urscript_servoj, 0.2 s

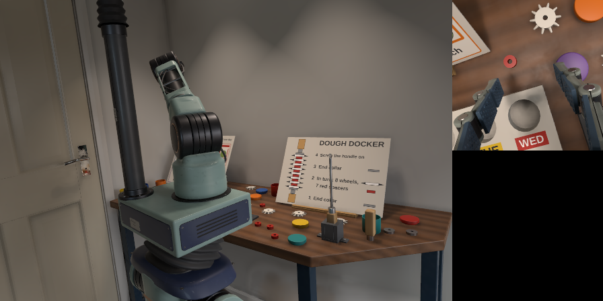R joints -70 53 -24 85 5 30 50, 467 471 102, 37 4 -93, 7 -100 -1, 72. Torso joints 391. Base. Camera -416 -619 472, 65 74 -17, 74 -67 -8
servoj([-1.2261, 0.9299, -0.4276, 1.4888, 0.0818, 0.5232, 0.8682])
rq_move(122)
set_torso([0.391])
set_base([0.000, 0.000, 0.0000])

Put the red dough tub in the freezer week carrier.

servoj([-1.1771, 0.9702, -0.4785, 1.4355, 0.1123, 0.5772, 0.9439])
